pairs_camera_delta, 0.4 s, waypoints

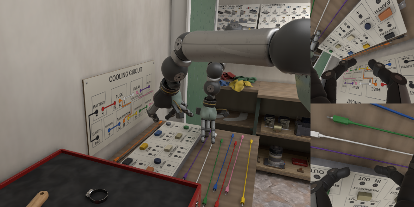R 239 151 1195, -9 96 26, -7 25 -97, 46, tips 0 -33 129, 23 101 130, 0 31 131, -23 101 130. L 26 49 885, -13 64 76, -93 19 -32, 24, tips 0 22 145, 23 -102 129, 0 -20 146, -23 -101 131. Base. Camera 544, 1 -96 -29

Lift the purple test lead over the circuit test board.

R: position x=-1 y=+48 z=+17 thumb thumb_x=+0 thumb_y=+0 thumb_z=+1 index index_x=+0 index_y=+2 index_z=-1 middle middle_x=+0 middle_y=+0 middle_z=+0 ring ring_x=+0 ring_y=+2 ring_z=-1 | L: position x=+0 y=-1 z=+0 grip=-1 thumb thumb_x=+0 thumb_y=+1 thumb_z=+0 index index_x=+0 index_y=+0 index_z=+0 middle middle_x=+0 middle_y=+0 middle_z=+0 ring ring_x=+0 ring_y=-2 ring_z=-1 | base forward=+0 left=+0 turn_left=+0.0
